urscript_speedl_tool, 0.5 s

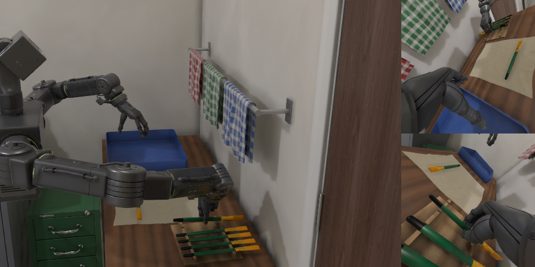R 27 733 1308, 1 100 0, -22 0 98, 7, tips 13 29 104, 20 48 105, 5 48 105, -8 34 54, -18 33 49. L -246 599 1703, 0 100 0, -94 0 33, 81, tips 13 10 103, 18 -89 104, 3 -90 105, -11 -90 102, -24 -88 86. Base. Camera 781, 1 33 94, 100 -2 0

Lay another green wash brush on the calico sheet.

speedl(in_tool([0.048, 0.046, -0.042, 0.07, 0.00, 0.44]), a=5) # right
rq_move(232) # right
set_thumb([-0.002, -0.001, 0.000]) # right
set_index([0.000, 0.002, 0.000]) # right
set_middle([0.000, 0.003, 0.000]) # right
set_ring([0.000, 0.000, 0.000]) # right
set_little([0.000, 0.000, 0.000]) # right
speedl(in_tool([0.000, 0.000, 0.000, 0.00, 0.00, 0.00]), a=5) # left
rq_move(0) # left
set_thumb([0.000, 0.000, 0.000]) # left
set_index([0.000, 0.000, 0.000]) # left
set_middle([0.000, 0.000, 0.000]) # left
set_ring([0.000, 0.000, 0.000]) # left
set_little([0.000, 0.000, 0.000]) # left
set_base([0.000, 0.000, 0.000])
